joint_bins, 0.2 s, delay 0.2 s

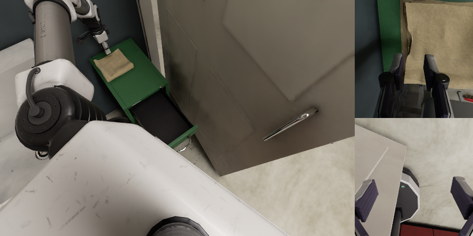R joints 114 0 94 0 -19 0, 564 -247 763, 0 0 -100, 0 -100 0, 96. L joints 98 56 56 -17 -33 -57, 432 757 701, 2 12 -99, -25 -96 -12, 28. Torso joints 634. Camera 102 37 1421, 30 23 -93, 60 -80 0

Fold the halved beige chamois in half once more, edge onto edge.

128 128 128 128 128 128 255 98 120 99 170 116 105 67 128
